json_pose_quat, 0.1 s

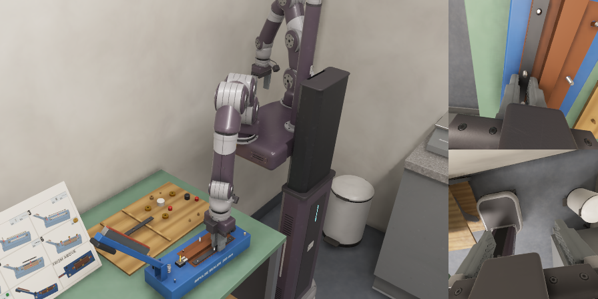R 303 -279 253, 0 0 -100, 0 -100 0, 94. L -105 498 75, 0 -1 -100, 100 -7 0, 16. Base. Camera -810 1409 1127, 52 -68 -51, -77 -63 5
{"right": {"position": [0.303, -0.279, 0.253], "rotation": [0.000, 1.000, 0.000, 0.000], "gripper": 0.094}, "left": {"position": [-0.105, 0.498, 0.075], "rotation": [0.001, 0.731, 0.683, -0.003], "gripper": 0.016}, "base": [0.000, 0.000, 0.000]}

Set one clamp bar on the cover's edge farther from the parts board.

{"left": {"position": [-0.106, 0.497, 0.075], "rotation": [0.002, 0.731, 0.683, -0.003], "gripper": 0.031}}
